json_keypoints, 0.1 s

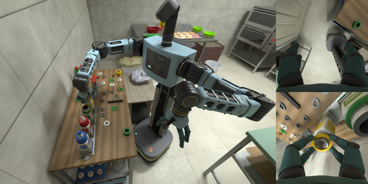R 526 -226 1012, -13 -43 -89, 94 24 -25, 40, tips 19 -28 131, 19 28 131, -19 28 131, -19 -28 131. L 362 341 1140, 0 0 -100, 0 -100 0, 112, tips 19 66 131, 19 -66 131, -19 -66 131, -19 66 131. Base. Camera 685 458 1628, -51 -55 -66, -76 65 5
{"right": {"points": [541.4, -174.4, 1119.4, 498.2, -233.0, 1019.4, 554.5, -218.6, 1004.6], "thumb": [18.5, -27.9, 131.0], "index": [18.6, 28.2, 131.1], "middle": [-18.6, 27.5, 131.0], "ring": [-18.6, -28.0, 130.9]}, "left": {"points": [361.9, 341.5, 1259.6, 361.7, 275.6, 1139.7, 361.8, 407.3, 1139.6], "thumb": [18.6, 66.1, 131.0], "index": [18.6, -66.1, 131.0], "middle": [-18.6, -66.1, 131.0], "ring": [-18.6, 66.1, 131.0]}, "base": [0.0, 0.0, 0.000]}

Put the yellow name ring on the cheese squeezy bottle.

{"right": {"points": [540.9, -173.8, 1123.2, 506.1, -230.0, 1020.8, 546.2, -219.4, 1010.3], "thumb": [18.5, -17.0, 127.9], "index": [18.6, 9.7, 126.1], "middle": [-18.6, 9.0, 126.0], "ring": [-18.6, -10.5, 125.9]}, "left": {"points": [362.1, 341.3, 1259.6, 361.8, 275.4, 1139.7, 361.9, 407.1, 1139.6]}, "base": [0.0, 0.2, 0.000]}
